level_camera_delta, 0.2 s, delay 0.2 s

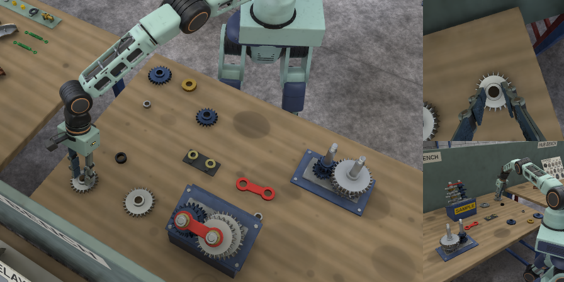R -379 1091 559, -15 95 -27, -86 0 51, 34. Base. Camera 1131, 0 85 52, 100 0 0

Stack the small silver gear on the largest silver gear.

R559464501500500500488 B500500500
